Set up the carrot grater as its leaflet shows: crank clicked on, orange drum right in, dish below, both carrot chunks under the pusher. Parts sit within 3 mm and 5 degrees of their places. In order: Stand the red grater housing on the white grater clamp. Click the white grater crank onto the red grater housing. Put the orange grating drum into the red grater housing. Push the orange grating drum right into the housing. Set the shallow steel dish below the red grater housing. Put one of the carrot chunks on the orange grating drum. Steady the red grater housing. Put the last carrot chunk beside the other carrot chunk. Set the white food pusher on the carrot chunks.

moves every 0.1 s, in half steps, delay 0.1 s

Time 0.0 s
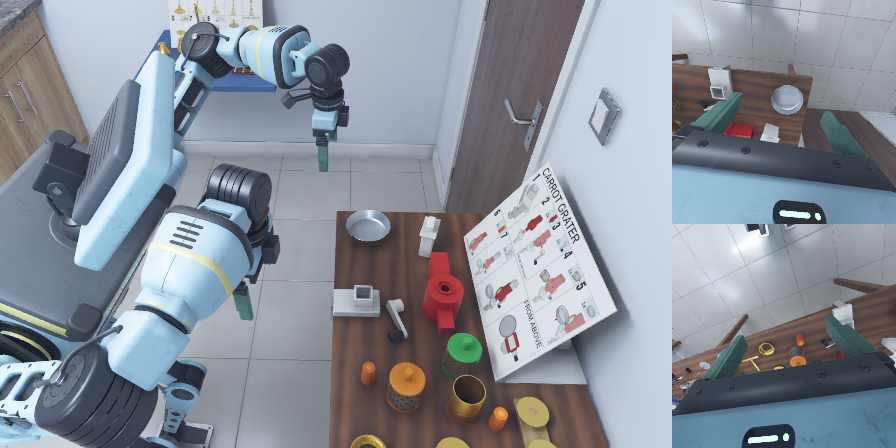C545 R469670380499600500516500599110e437633312 L499676482500600500515500599110e431629518

hold
R500496500e506506500 L500496500
R498484501e515512500 L500484500e497482499
R498470501e519506503 L498468501e494466496
R498456501499500498500e513494506 L498456501499500498500e491456495
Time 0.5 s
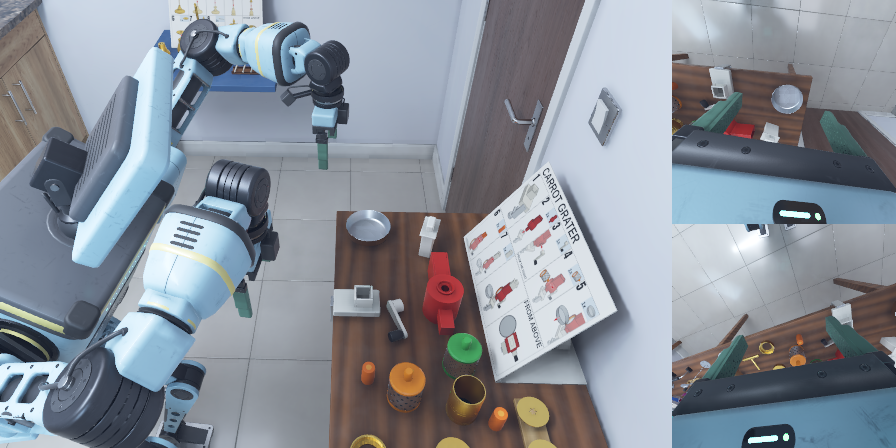C545 R469666380499600500516500599110e440634312 L499672482500600500515500599110e431625517

R498446501e510486509 L497446499e493452492
R498448501e506480510 L497446499e495452493
R499456498e502474506 L500454500e496452495
R499456498e500470504 L500456500e494450496
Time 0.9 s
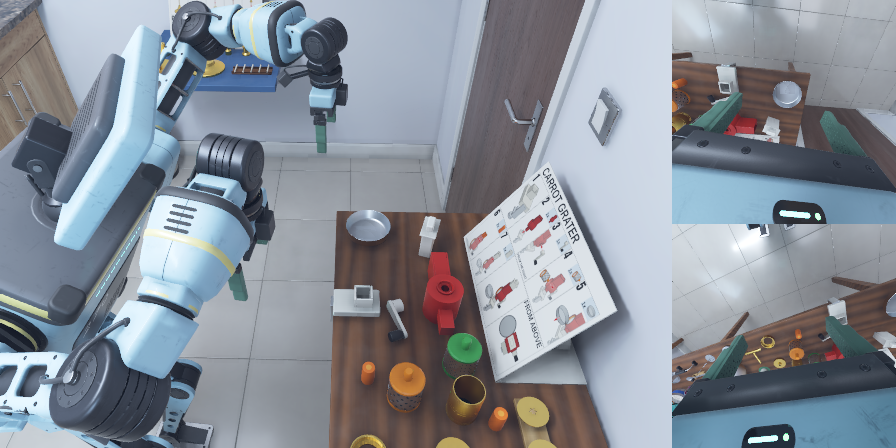C545 R468655380500600499516501599110e441629314 L498660482501600499515500599110e429615516

R500452500499500498500e497466508 L500452500499500498500e493448494
R498454501e494466507 L500452500e493450494
R498460501e493466505 L498458501e495452493
R500460500e491466506 L498460501e495452493
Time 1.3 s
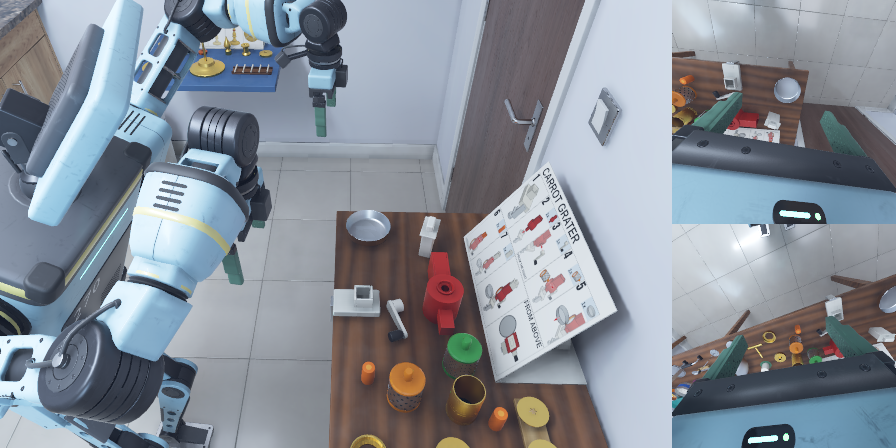C545 R468645380501600499516501599110e440622316 L498650482502600499515501599110e428604514

R500460500e490466508 L500460500e494452491
R500464500e488468509 L502464499e496454491
R502470499e488472507 L502470499e498456490
R504480500501500502500e486478508 L504480499501500502500e500460489
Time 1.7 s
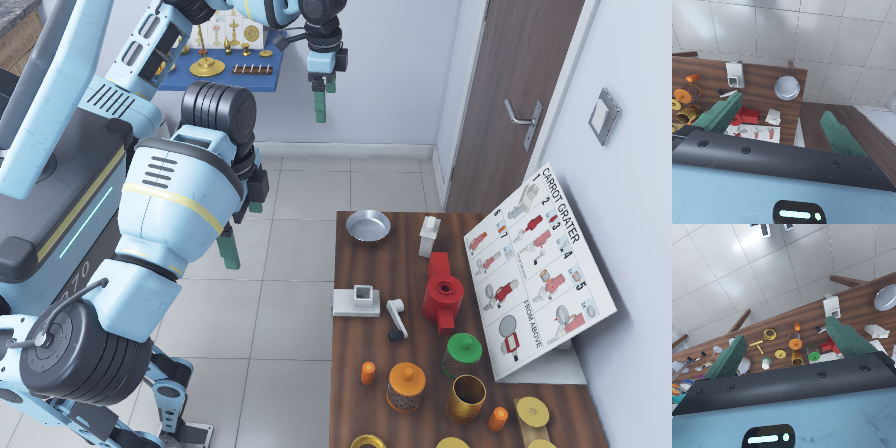C545 R468637380501600499516501599110e437615317 L498642482502600499515501599110e427594513

R506496500501500504500e494496507 L504500499501500504500
R506506500 L506508500
R504510499 L503510501
hold
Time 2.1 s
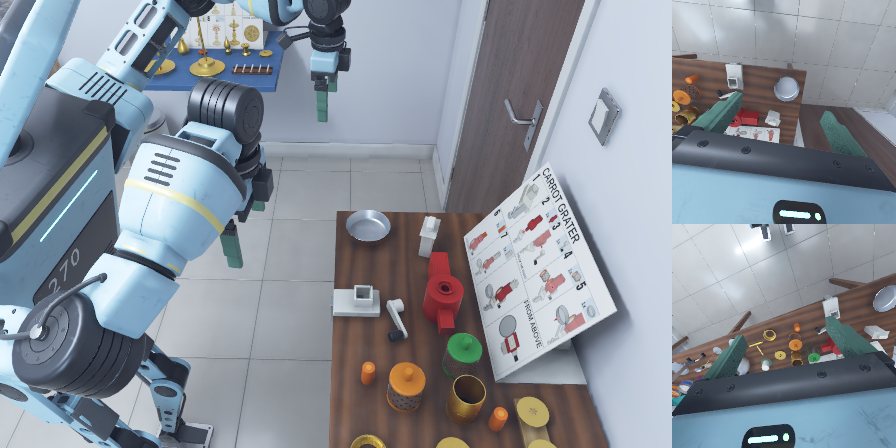C545 R469638380499600500516500599110e437615318 L499643481499600500515500599110e428591511

hold
hold
hold
L506500504501500497500
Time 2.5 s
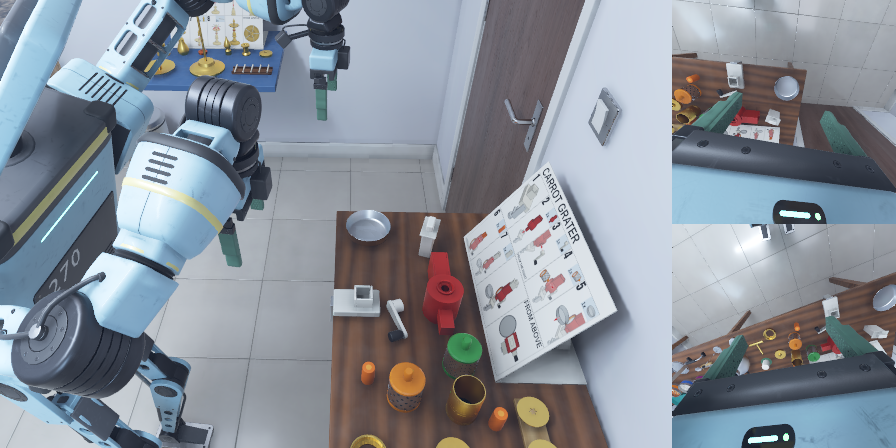C545 R469637380499600500516500599110e437615318 L499642482500600500515500599110e428591511

L508500510500502494500
L511500517500502489500
L519498525503502486500
L525498531503504481500
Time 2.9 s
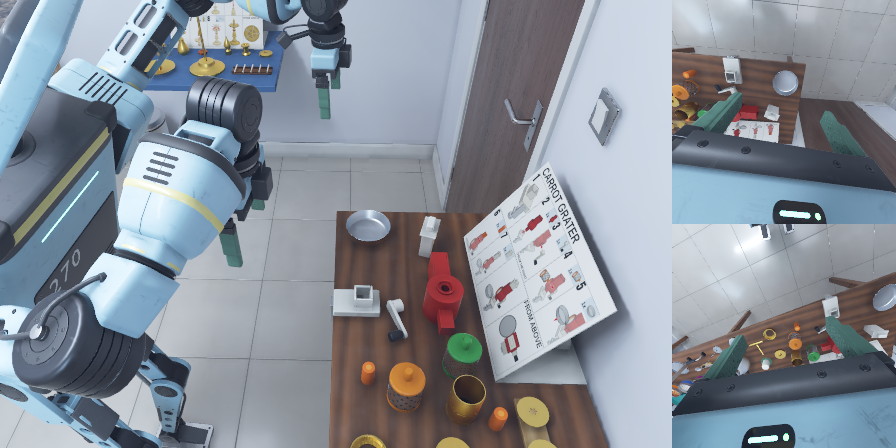C545 R469637380499600500516500599110e437615318 L502643485507600501517498599110e427592513

L530498538502504478500
L532498543503506475500e478504522
L536498548506508472500
L540494551508510467500
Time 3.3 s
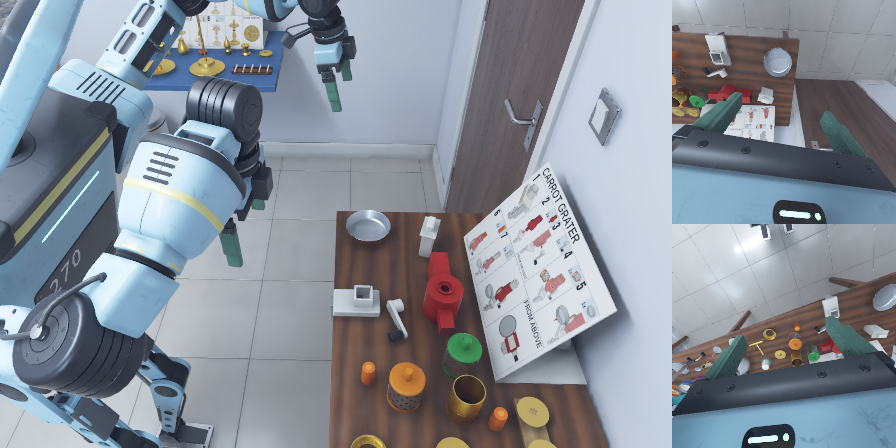C545 R469637380499600500516500599110e437615318 L508643493522597502520493598110e424593517

L542492557509512464500e472516533
L543488558511514463500e470516532
L544484556512516461500e470520533
L543482554515518457500e465526537
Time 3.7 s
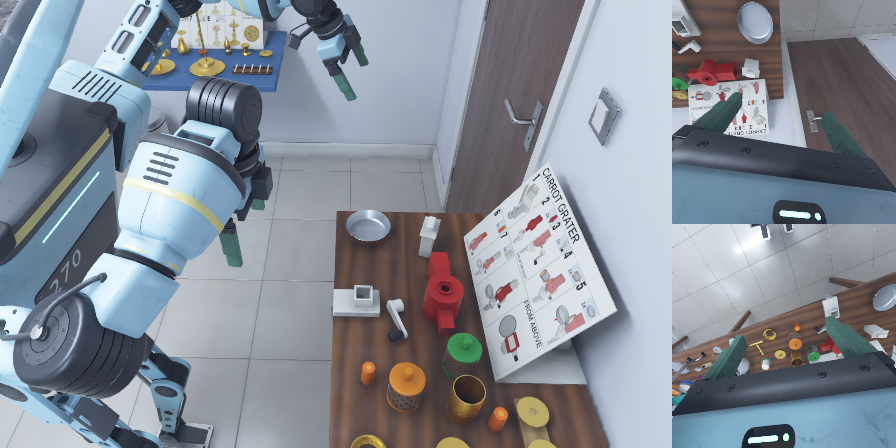C545 R469637380499600500516500599110e437615318 L517641505548588506526480595110e418596523

L540480551517522457500e467528537
L537478543519524456500e467534537
L536472535520526453500e467536535
L530472527522528452500e468542534
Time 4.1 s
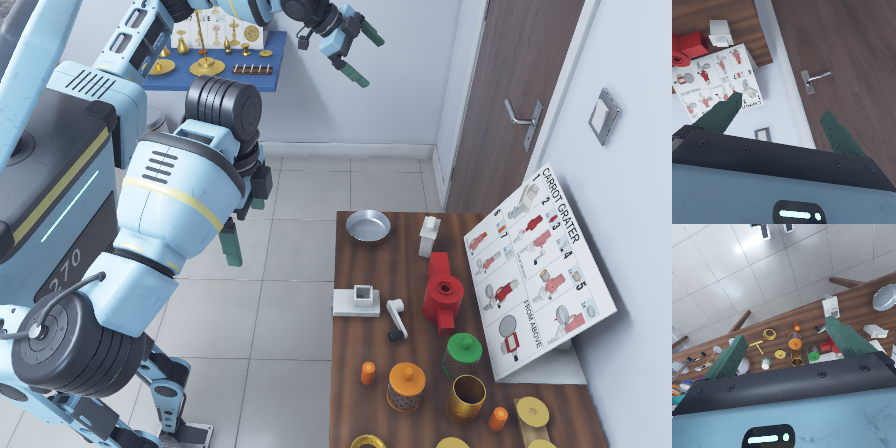C545 R469637380499600500516500599110e437614318 L526636515575567505531458585110e411603531

L523466519522530452500e468544532
L515464511519530451500e469544530
L507462508518528452500e472544526
L500458506516526453500e473542524
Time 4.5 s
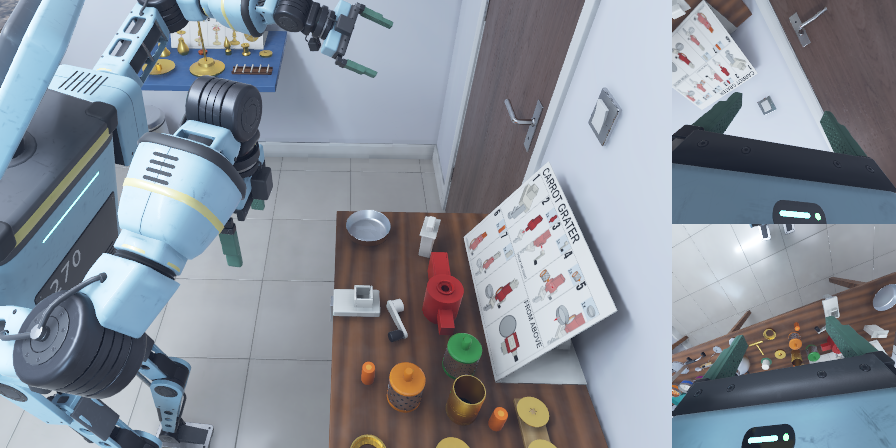C545 R469637380499600500516500599110e437615318 L530628518594532492528433568110e403614540

L495460504511524452500e476542520
L489458504511522452500e477542518
L485460506517522450500
L481458507523520445500
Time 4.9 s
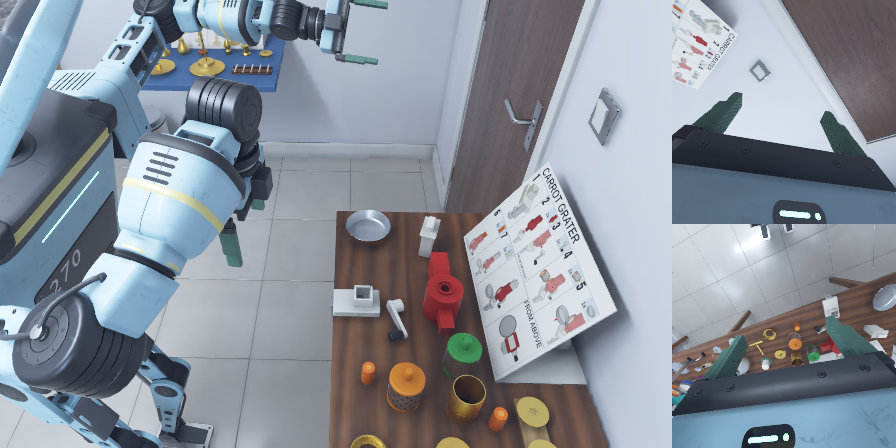C545 R469637380499600500516500599110e437615318 L528619519597498476512418556110e398623543

L479464506533518442500
L480476499543514440500e507570508
L481488486549512440500e520574503
L482500466552512441500e528572495
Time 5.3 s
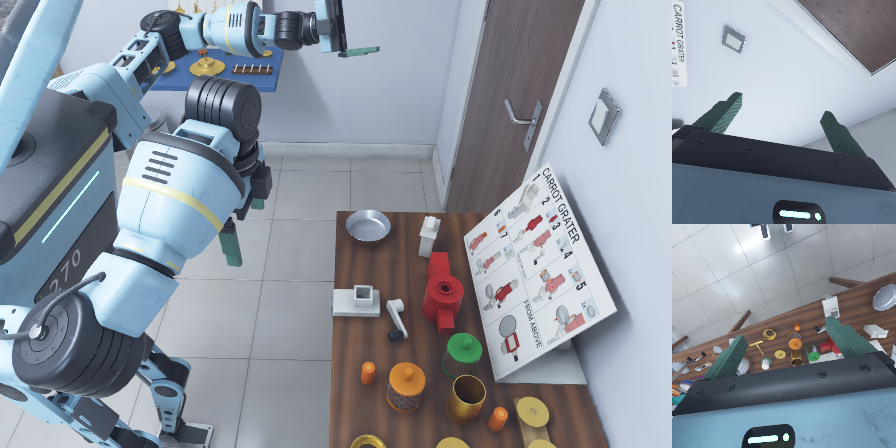C545 R469637380500600500516500599110e437615318 L524614519587470462483407534110e399633545

L481514447551514443500e538562492
L482522432551516445500e540556486
L481526419552518447500e545548482
L480536411549520450500e548540479
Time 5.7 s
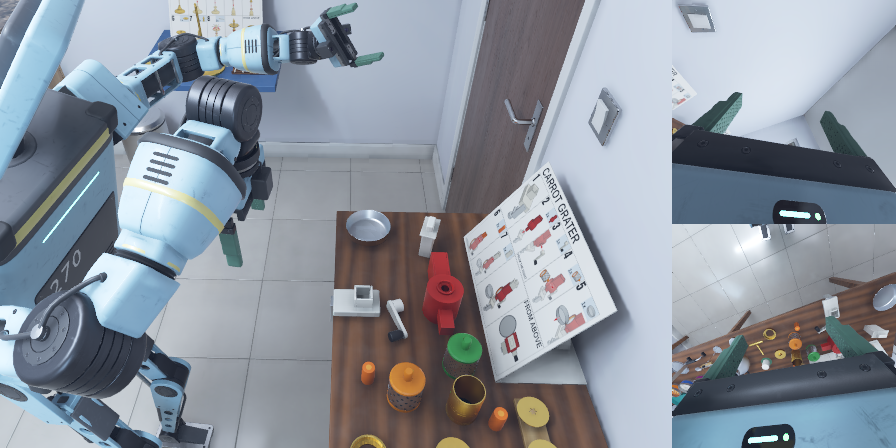C545 R469636380500600500516500599110e437614318 L519618504562456435442419499110e409649542

L479544405547524451500e552534475
L477544406545526452500e554524472
L476548408544526454500e554516472
L475548411541528458500e551510471
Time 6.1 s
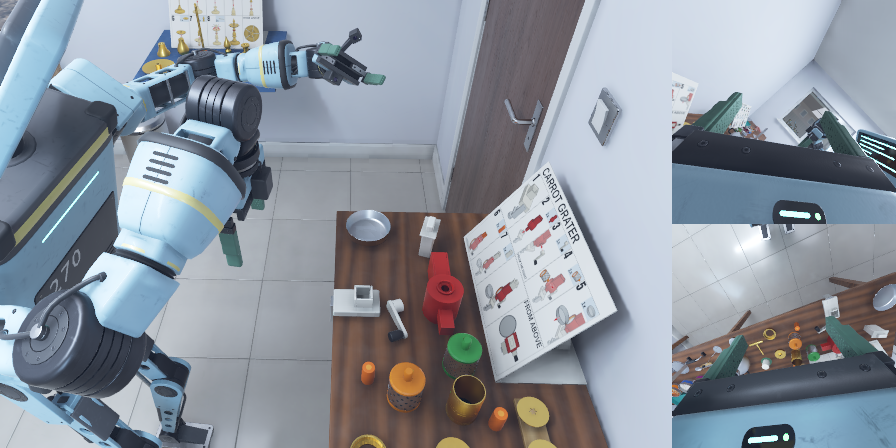C545 R469637380500600500516500599110e437614318 L514627483532465412415448490110e420655537

L476548417538528461500e550506469
L476544428536528462500e546502469
L477544438534526467500e543496472
L480544445531526470500e539492474
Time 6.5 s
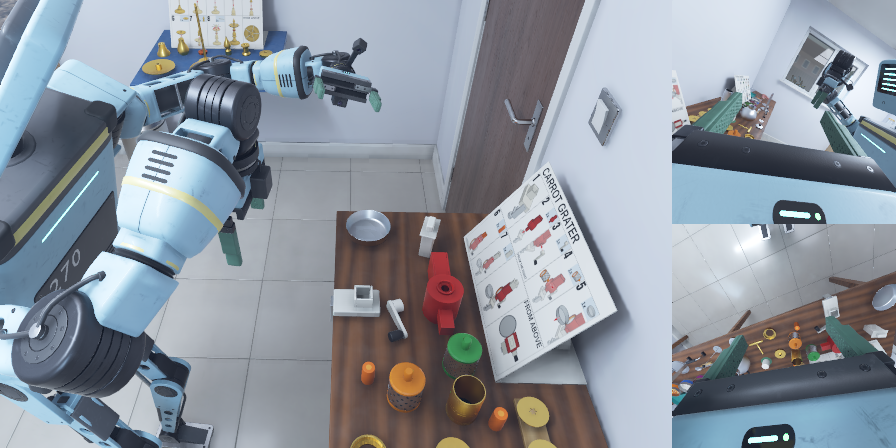C545 R469637380499600500516500599110e437615318 L509638467505486401403476499110e430656530

L480536454528524474500e535490475
L483532464525522477500e530490477
L484528472520520481500e526488479
L489526477517518484500
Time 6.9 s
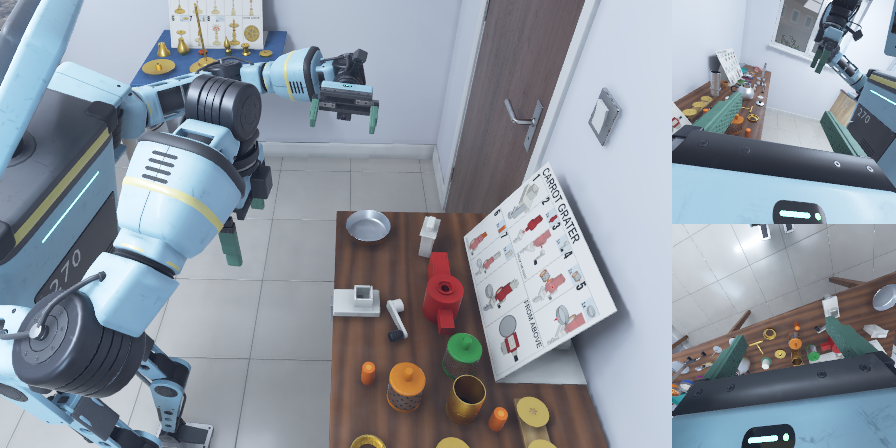C545 R469637380499600500516500599110e437615318 L505645459486505401401493513110e437654525

L491516484514514486500
L493516488512510491500
L495508493509506494500
L497504497505504496500
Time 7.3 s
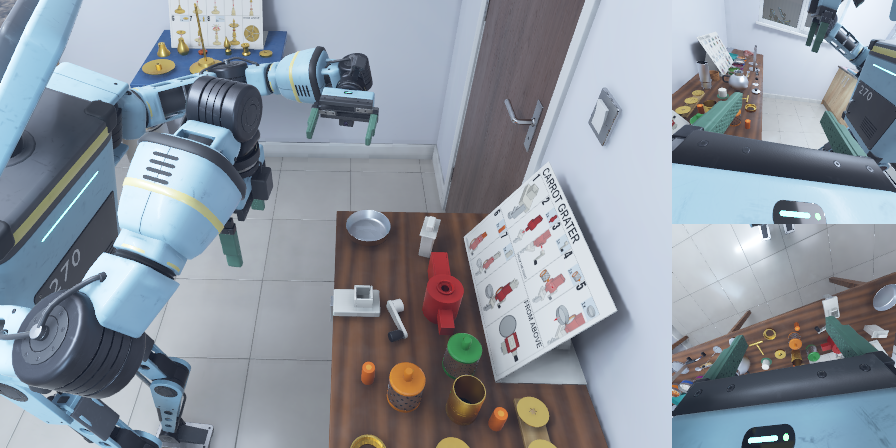C545 R469637380499600500516500599110e437614318 L503648456479514403402499521110e439653523

hold
hold
R506514493498512501500e497496493
R511528485496524501500e492488486
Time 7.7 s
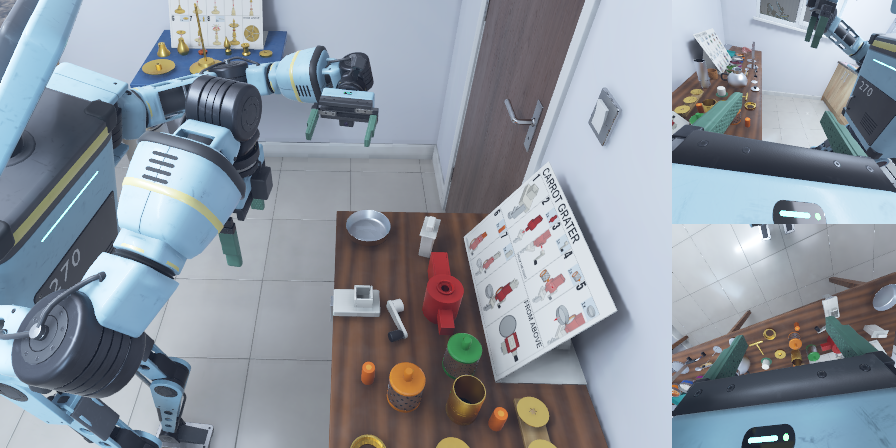C545 R469638380499600499519501598110e436614318 L503649456478516404402500522110e440652522

R513538480496532500500e488482481
R513540480496536500500e484476481
R515544479494536500500e486478486
R517542478493538499495e485476489
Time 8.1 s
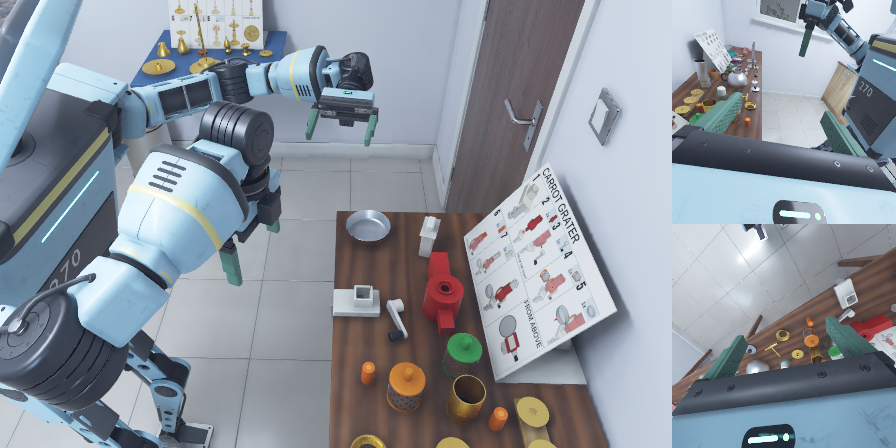C545 R472646375498600495544505590110e433610314 L503648456478516404402500522110e440652522

R515544479496538500500e492490490
R515540479496536500493
R515544477495536498500
R516544476495538498492
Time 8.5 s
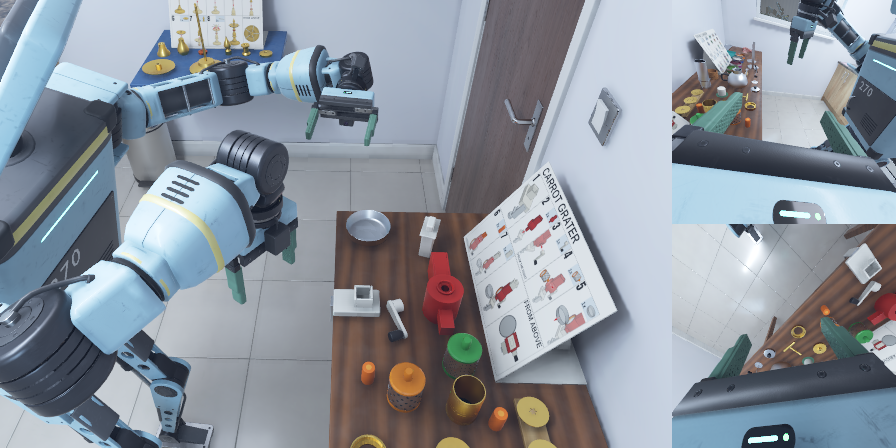C545 R476656371497600492567508574098e433610312 L503649456478516404402500522110e440652522

R515542479493536499500
R515544479493536499493
R515544479495536498500
R515542479494536496493
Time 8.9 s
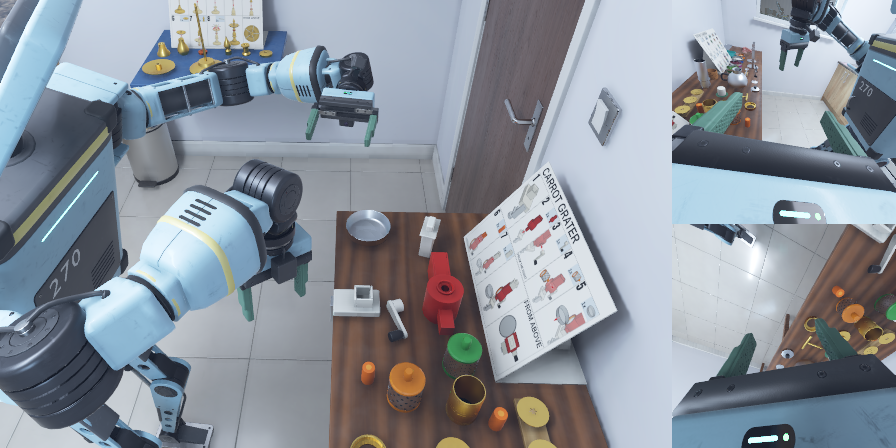C545 R479666366496599488585510552083e434613311 L503649456478516404402500522110e440652522

R515542479494536496500
R515544479494536496493
R515544479491536495500
R515542479491536495497e504506505
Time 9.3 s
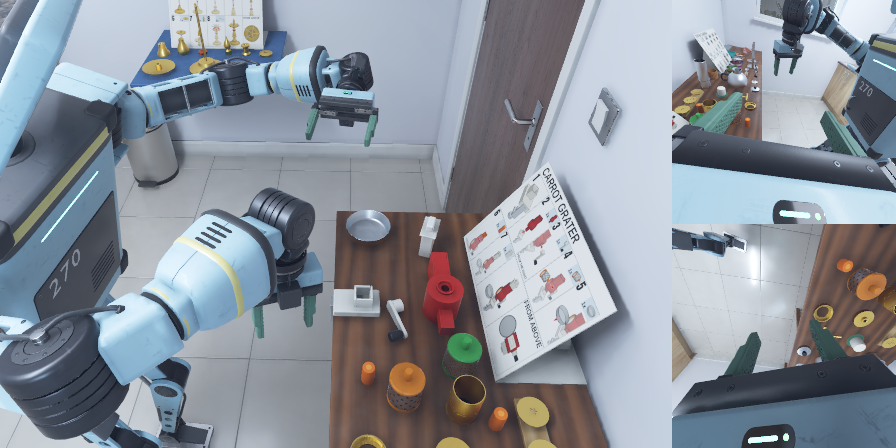C545 R482675361495598484596509526069e435617311 L503649456478516404402500522110e440652522

R515542479493536494500e505510502
R517542478493536494500e505516502
R517542478493536494500
R515542479493536494500
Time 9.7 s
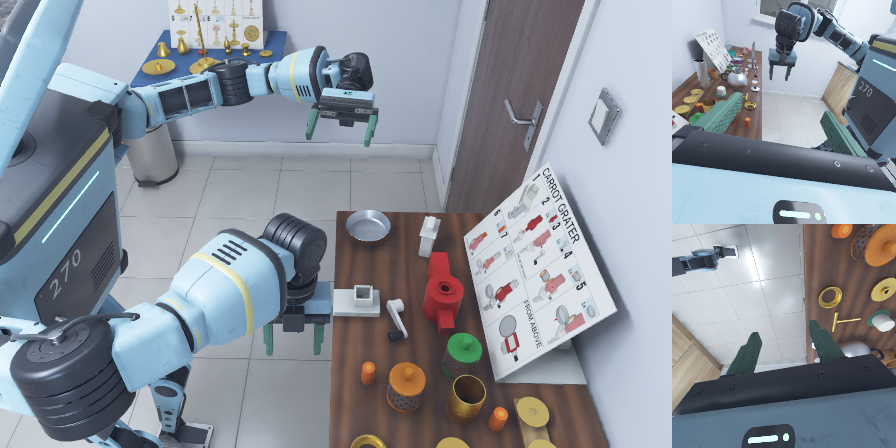C545 R486684357494598480600506498066e436620312 L503648456479516404402500522110e440652522

R513546478493536494500
R513542480493534494500
R513530484493528494500
R508522488494520496500
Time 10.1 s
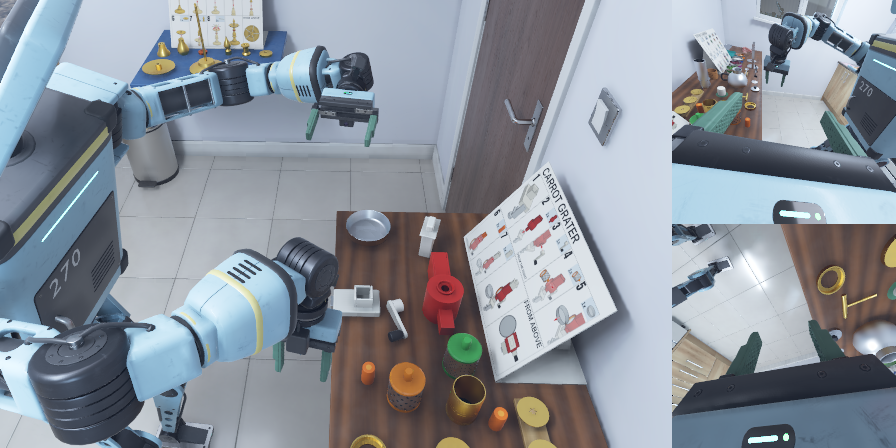C545 R489693352492597476596501473066e438624313 L503649456478516404402500522110e440652522

R504512494
hold
R500500500500500500500
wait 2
B503503502
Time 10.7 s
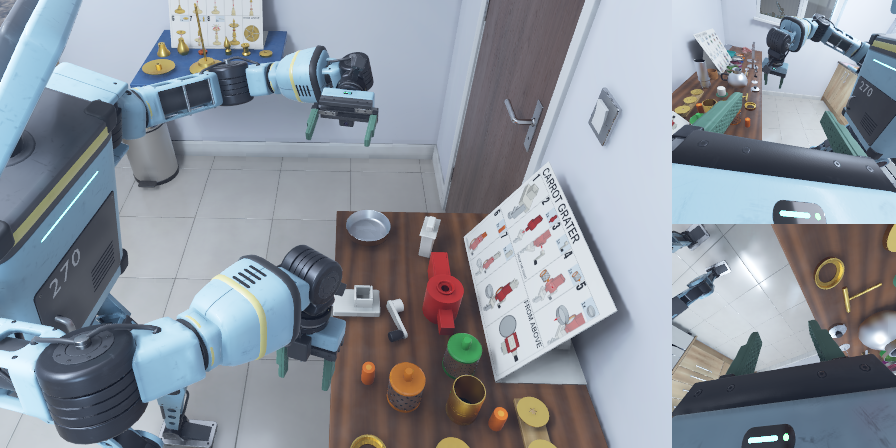C545 R489695351492597475595500469066e438625314 L503648456478516404402500522110e440652522

B509508506
B515514511
B521520516
B527525520
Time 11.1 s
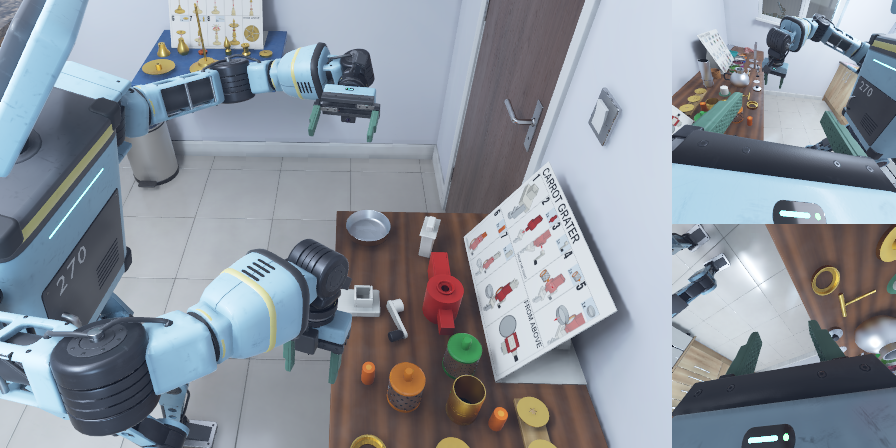C545 R495694357493597475596500471066e448625320 L507648462481516403402500520110e443652529

B531529523
B534533525
B536535527
B538536528
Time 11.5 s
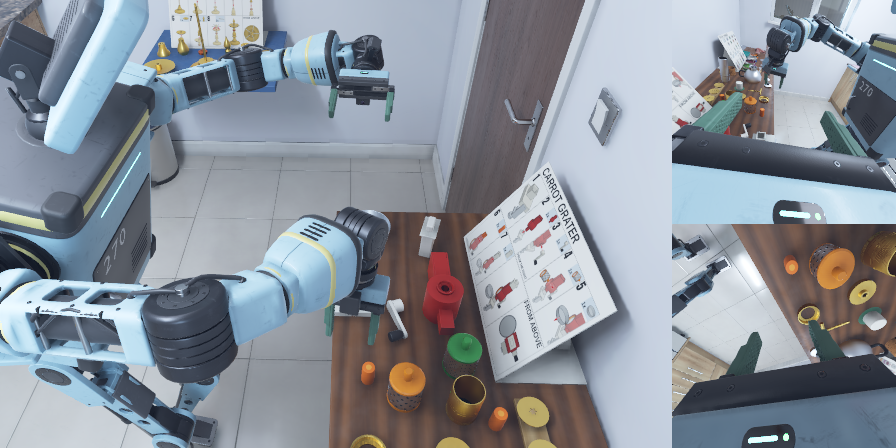C545 R514695378494597475598500478066e470625338 L518648484488516402401500512110e449652546

B538537529
B538536528
B536534527
B533531524
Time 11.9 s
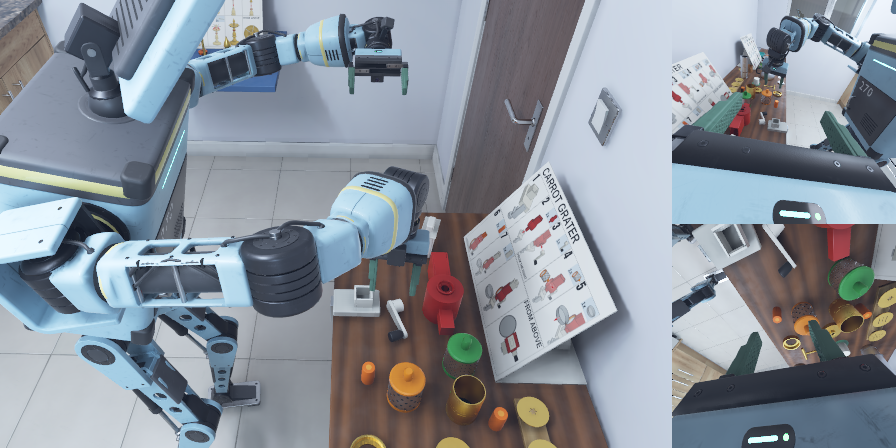C545 R535695405497597474599500486066e494625361 L529649510496516401400500504110e456652566

B529528522
B525524519
B520519515
B515514511
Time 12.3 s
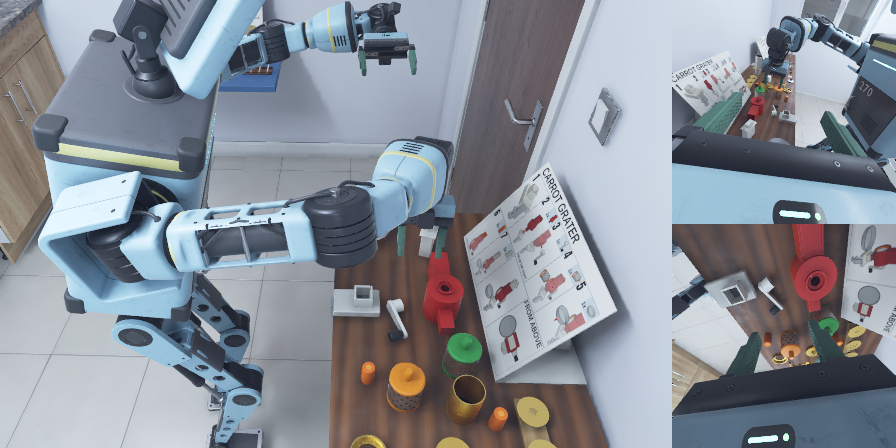C545 R548695426498597474600500493066e509625378 L536649531503516401400500497110e459652580

B509508506
hold
hold
hold
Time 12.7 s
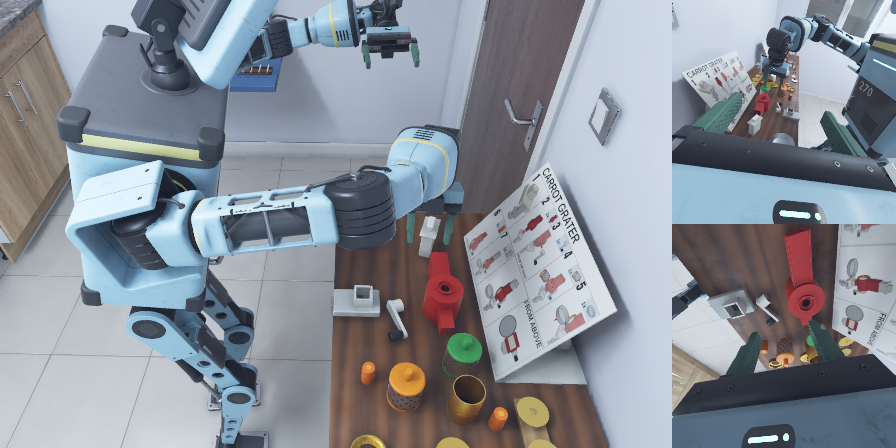C545 R552695431499597474600500494066e512625381 L538649536504516401400500496110e459652583

hold
hold
hold
hold
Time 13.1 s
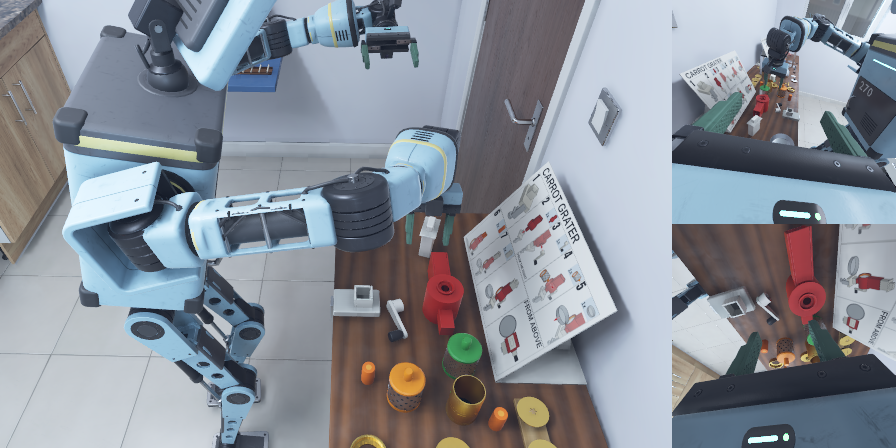C545 R551695431499597474600500494066e511625381 L538649535504516401400500496110e459652583

hold
R522520522
R543540543
R551554553
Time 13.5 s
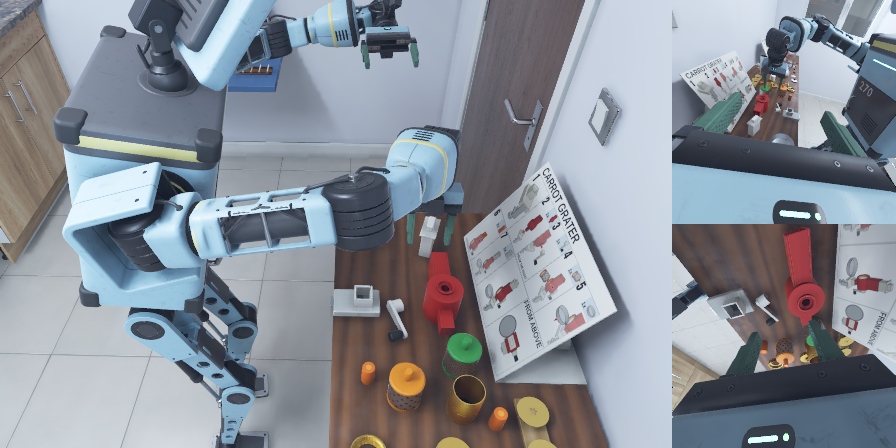C545 R554697434499597474600500494066e512629388 L537648535504516401400500496110e459652583

R553554552
R537556535499498498500
R520554512
R507538497
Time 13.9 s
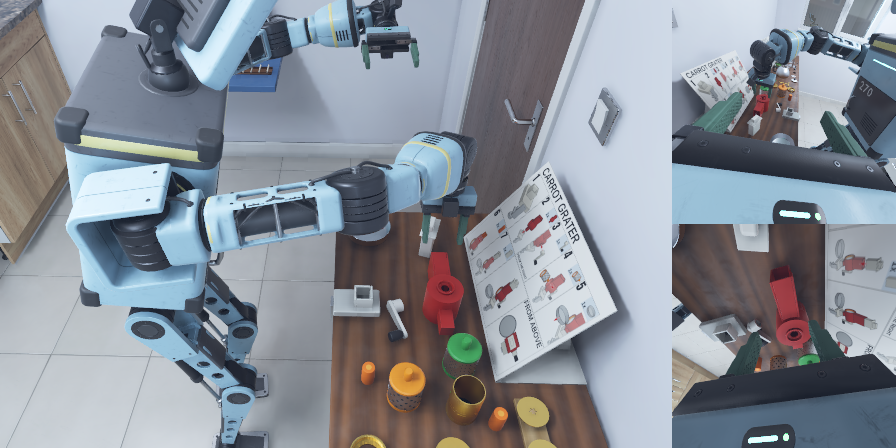C545 R563709442498597474600500495066e512640403 L538649535504516401400500496110e459652583

hold
R502502499502500499500
hold
hold
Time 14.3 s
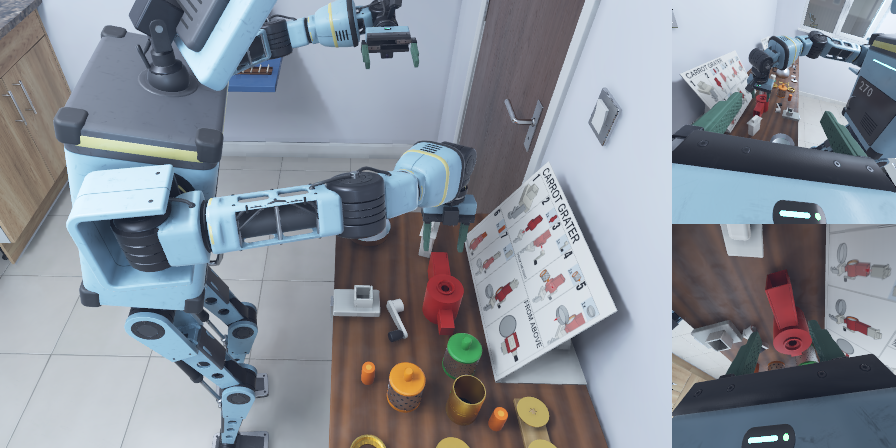C545 R564712442499597475600500495066e512641402 L538648535504516401400500496110e459652583

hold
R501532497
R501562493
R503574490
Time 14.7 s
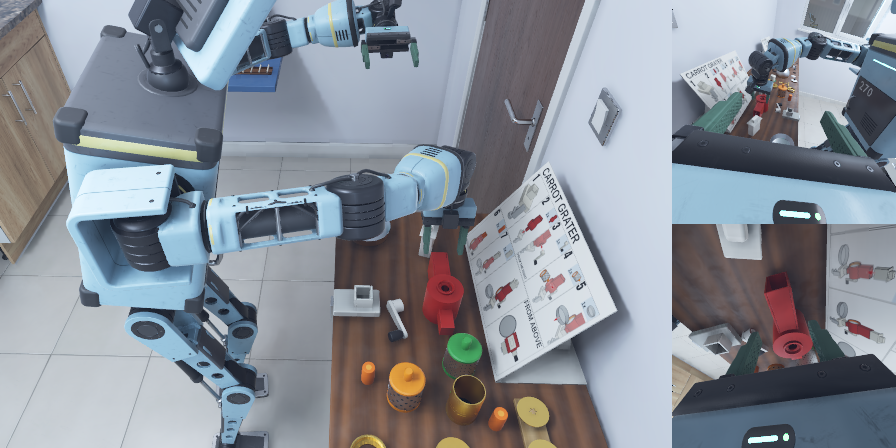C545 R564719441499597475600500495066e512646403 L537649535504516401400500496110e459652583

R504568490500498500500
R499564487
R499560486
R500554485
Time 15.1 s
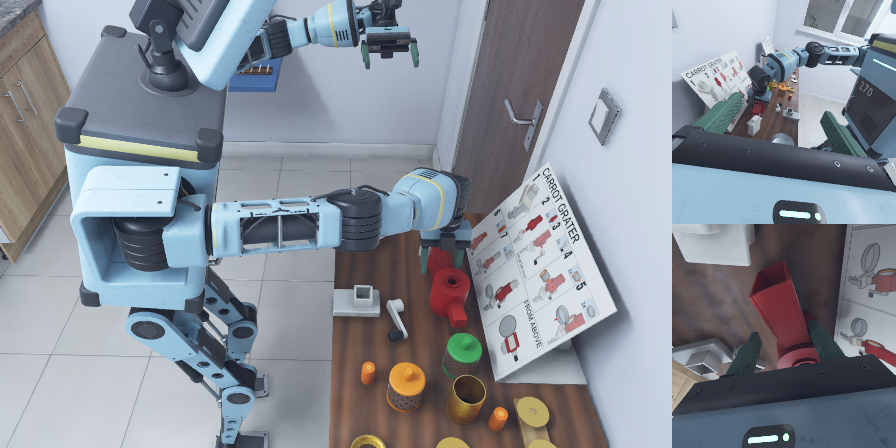C545 R565732439499597475600500496066e510654404 L537648535504516401400500496110e459652583

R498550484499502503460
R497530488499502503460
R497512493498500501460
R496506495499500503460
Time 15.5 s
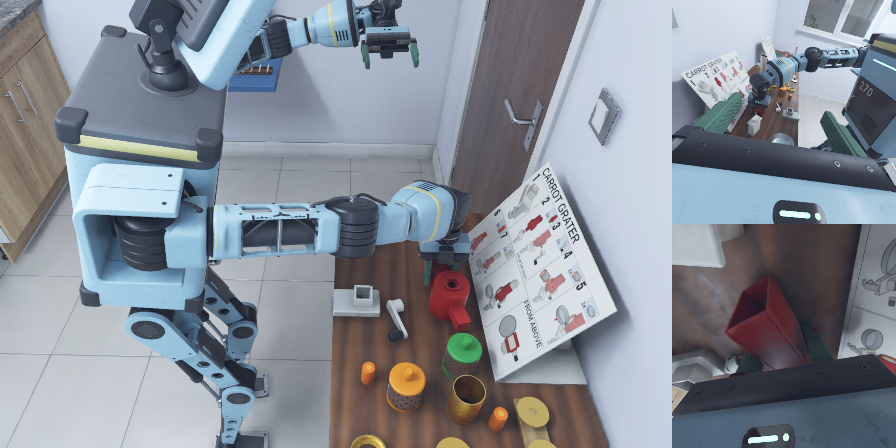C545 R565739438500597474600499496040e509658405 L538649535504516401400500496110e459652583

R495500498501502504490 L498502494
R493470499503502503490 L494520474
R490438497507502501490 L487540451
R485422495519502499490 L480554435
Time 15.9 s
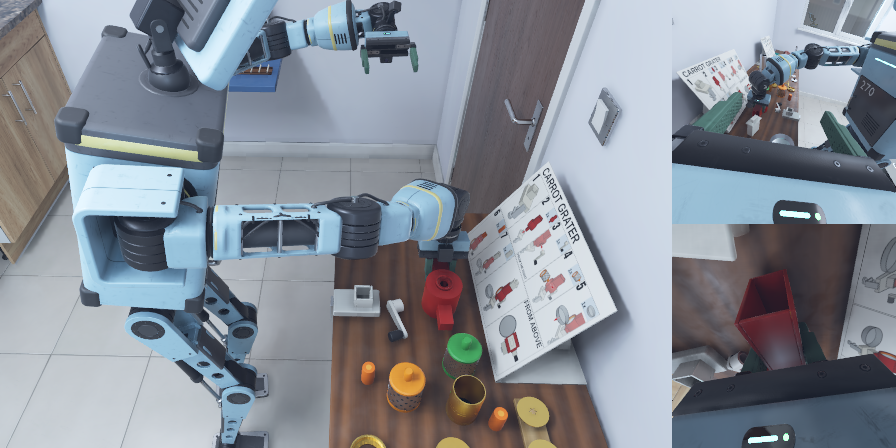C545 R564733437499597477600500496039e512653400 L536653530504516401400500496110e457655584

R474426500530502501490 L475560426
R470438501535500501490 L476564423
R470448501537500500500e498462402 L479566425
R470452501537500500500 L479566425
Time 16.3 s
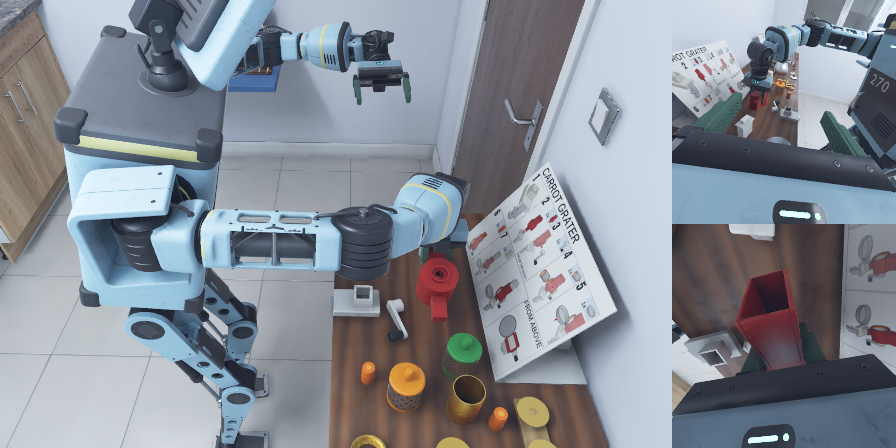C545 R559721437500600498600500496039e513644383 L531665515504516401400500496110e454659585

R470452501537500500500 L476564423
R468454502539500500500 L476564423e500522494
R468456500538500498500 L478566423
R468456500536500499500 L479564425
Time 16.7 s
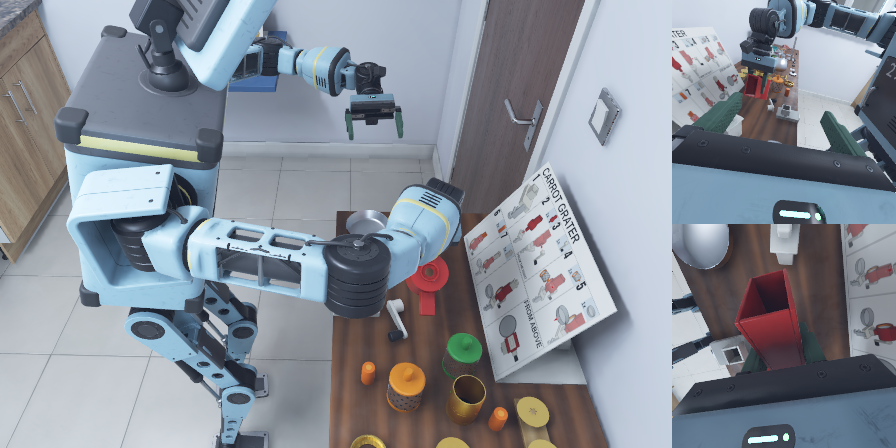C545 R551710437501596529600500496039e509641359 L526681497504515401400500496110e453666583

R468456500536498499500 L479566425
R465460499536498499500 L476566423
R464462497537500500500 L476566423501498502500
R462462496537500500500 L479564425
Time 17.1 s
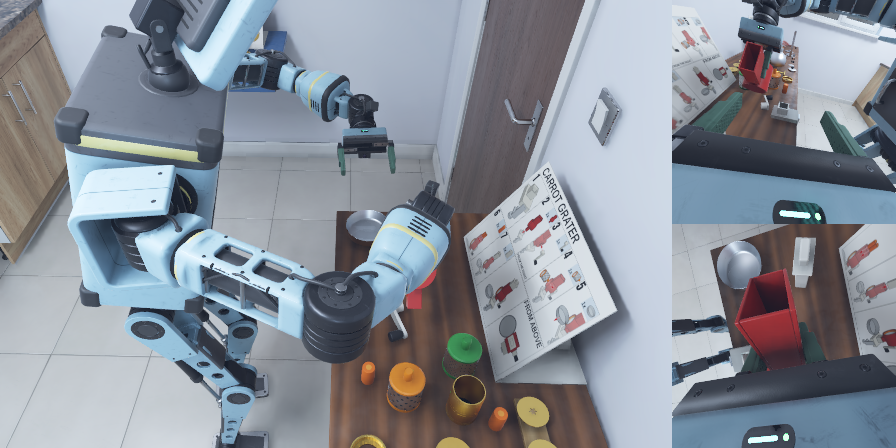C545 R545703437502586551600500496039e504642347 L521693482504515401400500496110e455673579

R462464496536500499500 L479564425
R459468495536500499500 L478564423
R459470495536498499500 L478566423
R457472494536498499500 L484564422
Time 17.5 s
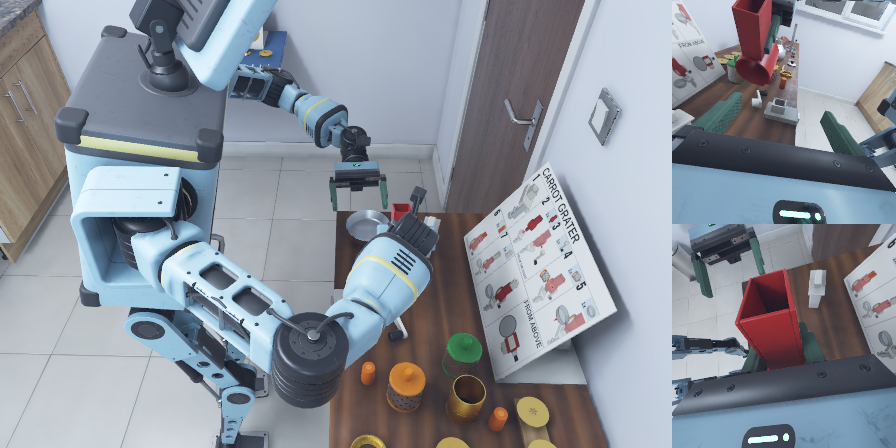C545 R535694436503566575600500496039e492649330 L515709463504515401400500496110e458685570

R454472493536500499500 L489558423e524536452
R453474491537500500500 L494546436
R455476490536500499500 L497532454
R455486490536500499500 L499518475
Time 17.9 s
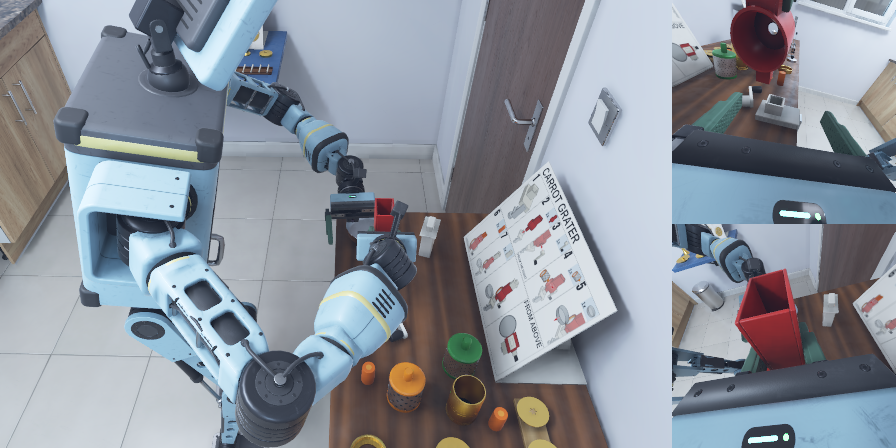C545 R527689434503546589600500496039e483654323 L514718450504515401400500496110e462691562

R458498491532498498500
R469520493523500499500
R483536496513500499500 L501500502
R493528499
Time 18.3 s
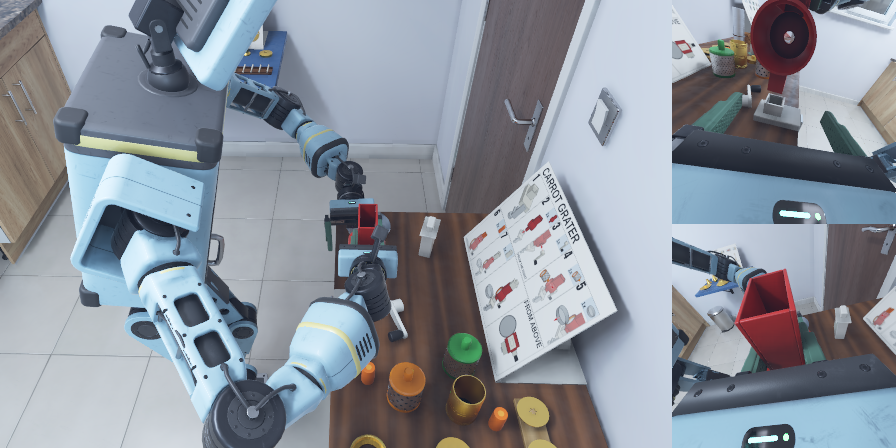C545 R519692433504526596600500496039e472665318 L514720448504516401400500495110e463693560

hold
R501500502500500500500
hold
hold
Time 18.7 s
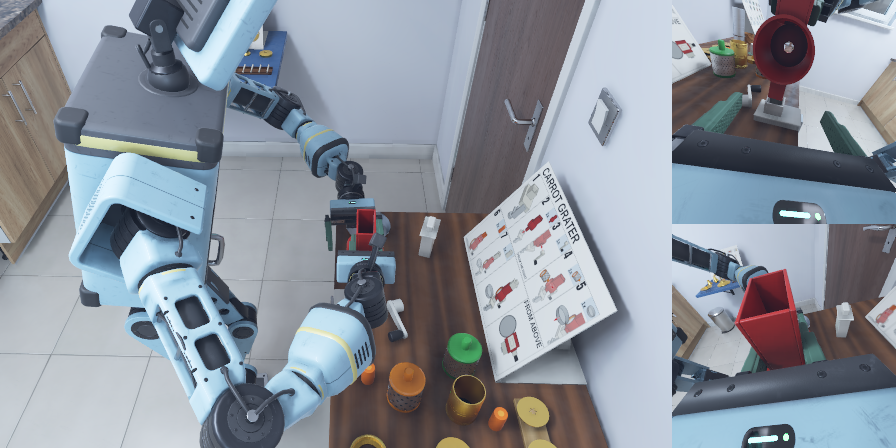C545 R519693433504526596600500496039e472666318 L514720448504515401400500495110e463692560

hold
R500510494496498501500
R500520489493496503500
R501518493
R499510498498498501500
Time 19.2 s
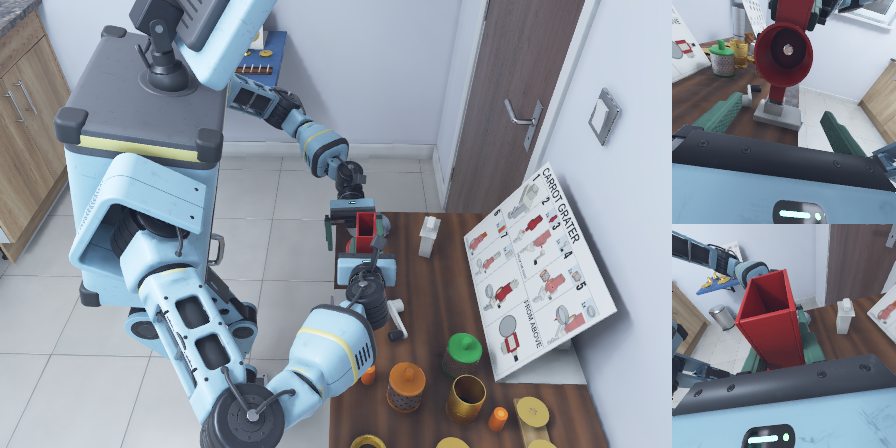C545 R519696431502529596600501498039e472666318 L514720448504515401400500495110e463693560

R498510501
R500514500
R500520500e503504503
R500524500
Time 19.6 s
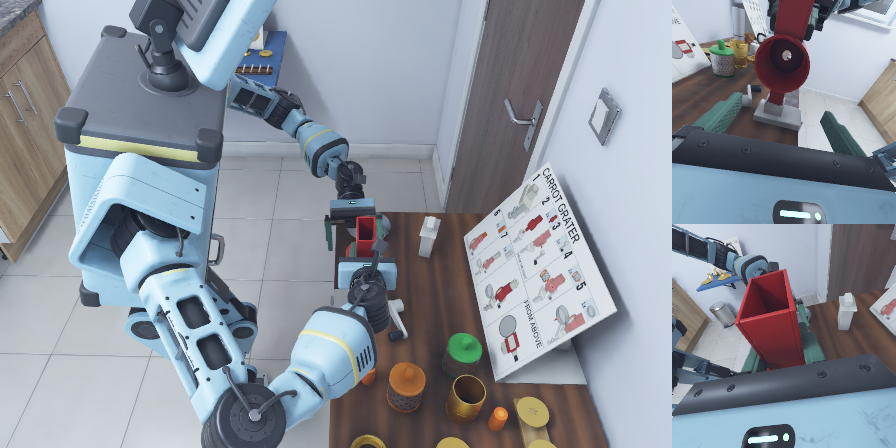C545 R519698431501530595600501499039e472666318 L514720448504515401400500495110e463693560

R501526502
R498524501
R498518501
R501512502
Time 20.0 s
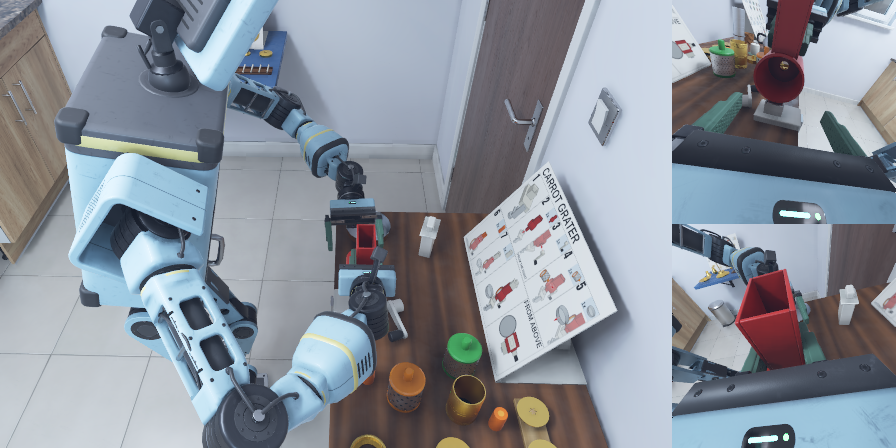C545 R519704431501530596600501498039e472669319 L514720448504516401400500495110e463693560

hold
hold
hold
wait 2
R498502501500500500527
